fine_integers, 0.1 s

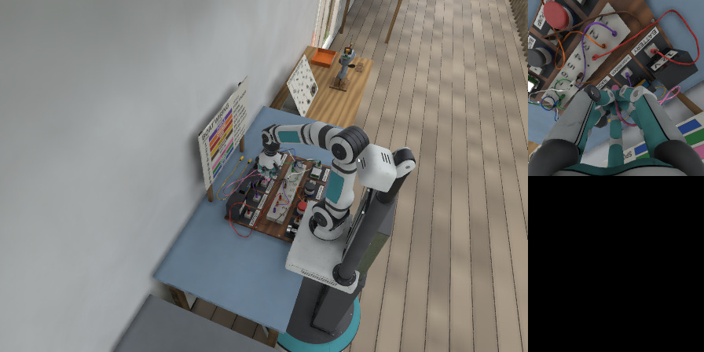R 385 -163 1030, 0 1 -100, 99 -16 0, 1, tips 0 -8 144, 8 -3 145, 5 7 145, -5 7 145, -9 -3 145. Base. Camera 70 810 2196, 21 -62 -76, -93 -37 4
38508,-16330,102977,-23806,-20340,-145,53,0,-794,14388,823,-257,14462,480,681,14458,-517,677,14473,-861,-286,14457,0,0,0

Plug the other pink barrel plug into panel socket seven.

37009,-22474,101531,-23191,-21259,1,3609,0,1793,12202,-2870,938,10663,-1810,-2422,10655,1793,-2422,10667,2746,914,10656,-12,1,0
